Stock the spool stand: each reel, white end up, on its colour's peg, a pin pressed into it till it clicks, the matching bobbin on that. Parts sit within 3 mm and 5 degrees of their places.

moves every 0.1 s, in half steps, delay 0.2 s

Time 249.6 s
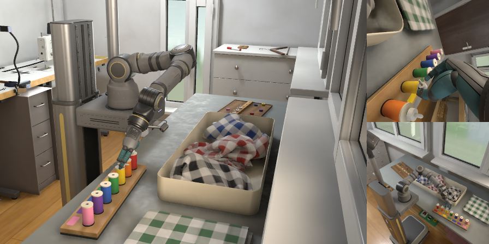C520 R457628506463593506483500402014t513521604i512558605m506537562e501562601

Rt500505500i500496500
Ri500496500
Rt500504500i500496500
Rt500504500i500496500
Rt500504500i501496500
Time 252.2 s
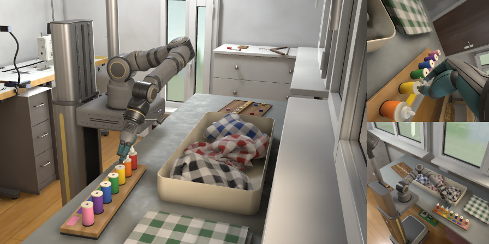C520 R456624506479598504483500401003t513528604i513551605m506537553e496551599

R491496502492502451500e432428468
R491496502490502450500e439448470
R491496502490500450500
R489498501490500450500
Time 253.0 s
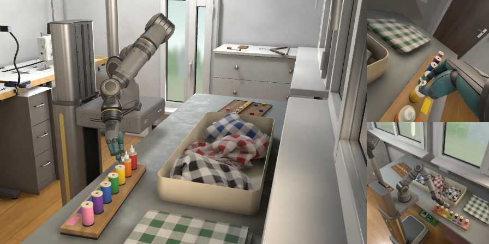C520 R455623506534594493481499402003t513528604i513551605m506537553e478535588

R489504501490500450500
R491504502492500451500
R491506502492500451500
R493506502492502451500
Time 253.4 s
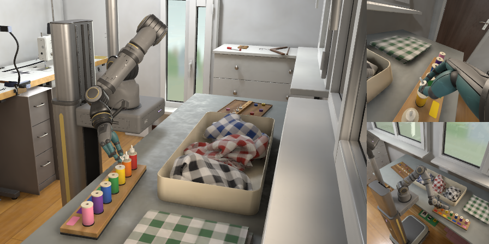C520 R454623507559580488481499402003t513528604i513551605m506537553e471537580

R494508500490502450500
R494508500490502450500
R494510500490500450500
R493510502490500450500
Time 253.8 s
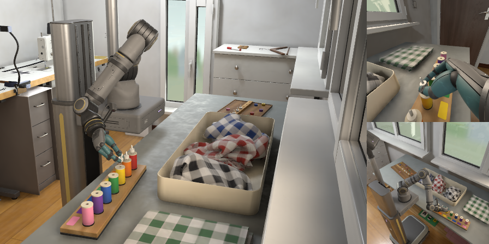C520 R454624507578560484480499402003t513528604i513551605m506537553e464541572

R495508503492500459500
R498504501
hold
hold
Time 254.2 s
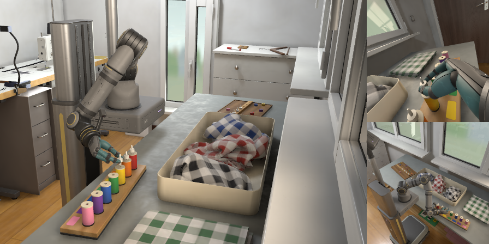C520 R453625507590540482480500402003t513528604i513551605m506537553e458547566

R502500500500500498500
hold
hold
R500504500t502515495i503484494
R500508502t503519492i504480491
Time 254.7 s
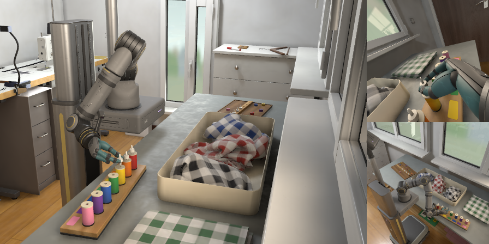C520 R453624507591537482480500402003t513528604i513551605m506537553e456548565

R500510502t503520492
R500508500t503521492i504479491
hold
R502502500
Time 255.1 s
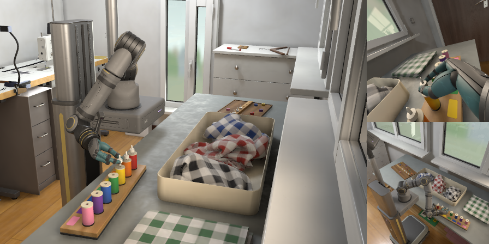C520 R453626507591537482480500402003t513528604i513550605m506537553e456549564

hold
hold
hold
hold
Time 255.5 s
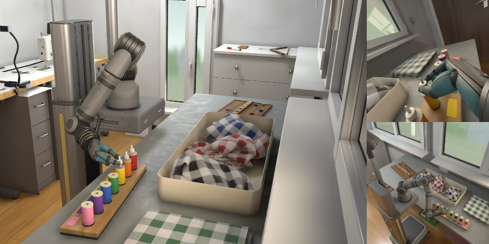C520 R453626507591537482480500402003t513528604i513550605m506537553e456549564

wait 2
R502502500
R502504500
R502506500
R502508500
R502508500
R502510500
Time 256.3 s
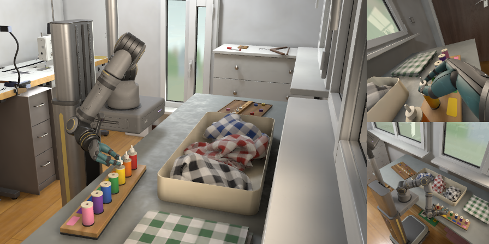C520 R453627507591537482480500402003t514528604i513550605m506537553e456550564

Re507510498
hold
Rt499520492i504478490
hold
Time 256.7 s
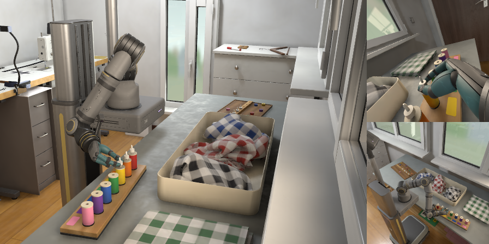C520 R453628507591537481480500402003t516529604i513551605m506537553e456551563

hold
R502506500498500501500
R501508502493500502500
R501510502491500502500
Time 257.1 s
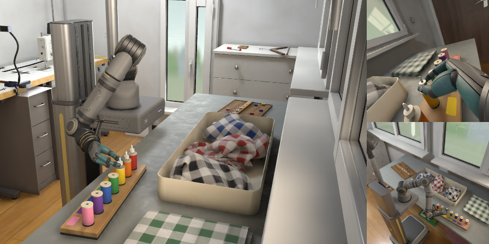C520 R453628507591537481480500402003t515529604i514551605m506537553e457551563

R503510503491500502500
R503508503494500500500
hold
hold
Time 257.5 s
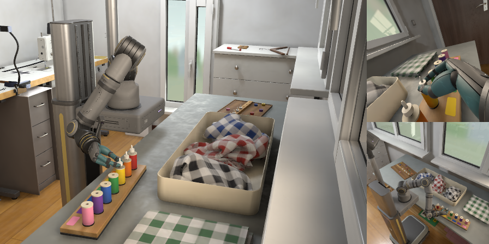C520 R453628507591537480480495402003t515529604i514551605m506537553e456553563

hold
R502502500t499510497i501488496
R502500500t500499500i500499500
R502498500i500501500
Rt500499500i500501500
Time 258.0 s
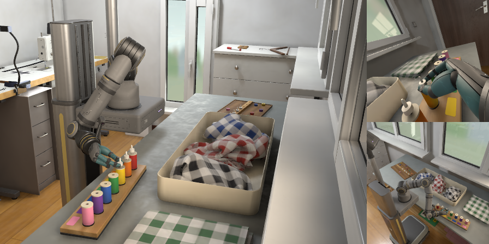C520 R453628507591536479480493402003t515529604i514551605m506537553e456553563

Rt500498500i500502500
Rt500497500i500502500
Rt499493500i500506500m500499504
R500496500t498494500i499505500m500500505
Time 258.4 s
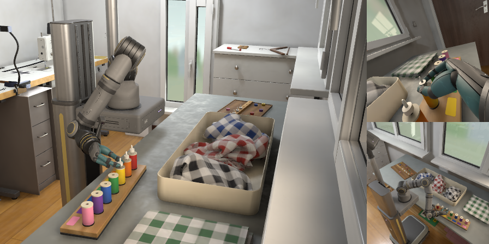C520 R453628507591536479480494402007t515526604i514554606m506537553e456553563

R491480502m500500505
R484458506m499500505
R486430515499494504500t499499500m499500505
R499410522500486506500
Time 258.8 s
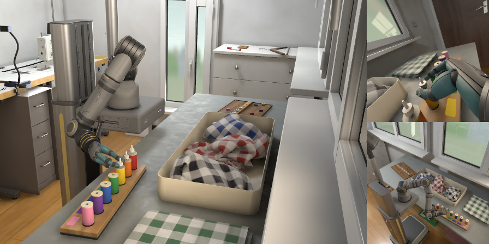C520 R452626508591537479480494402015t514520604i513559606m506537558e456551563

R531410534503474513500m500500502
R565426543503466519500
R595452550502458523500e550444562
R613472553500456523500e555458561
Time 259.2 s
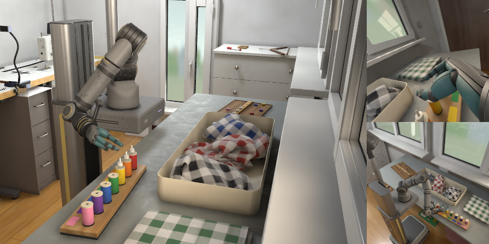C520 R454612513590542490491494401016t513520604i513559606m505537562e459539571

R623488553500454523500
R627494554498454524500
R630496555496454524500
R632496558494454523500
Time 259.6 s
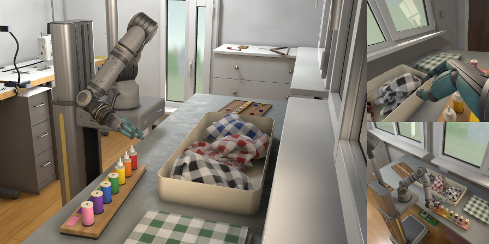C520 R471609521585553509514495401016t513520604i513559606m505536562e465534579

R633498560495454521500
R635498563493456521500e535478566
R633498568491456520500
R632498574491458518500
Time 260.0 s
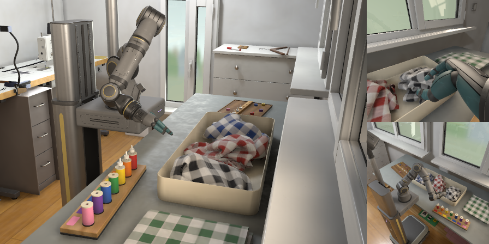C520 R494609532570565530542496409016t513520604i513559606m505536562e473528592

R628498581492458516500
R625498587490460516500
R619498592490460514500
R616498597491462512500e510490558
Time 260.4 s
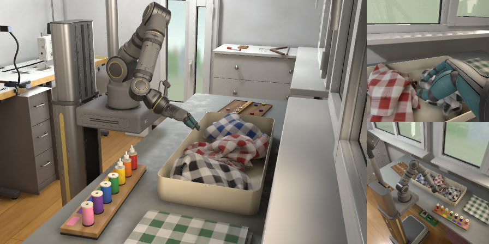C520 R515610546555573541563497422016t513520604i513559606m505536562e476525602

R608500603491464510500e509492554
R605500609492466508500e507494553
R597500615492468506500e502492550
R590500619495468505500e501494546
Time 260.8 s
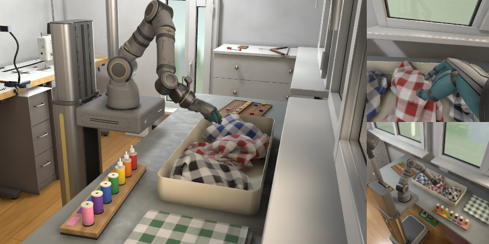C520 R533610562540579547578497437016t513520604i513559606m505536562e478524612

R582498624497470503500e498494543
R578498627498472501500e498496541
R571500629500474502500e496496540
R566500634500476500500e497498538
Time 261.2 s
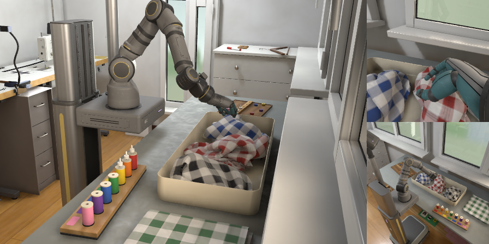C520 R547610583530581551588498452016t513520604i513559606m505536562e477523619

R557500636500476500500e497498538
R552498639500476500500
R545500641502476500500
R538500644502476500500
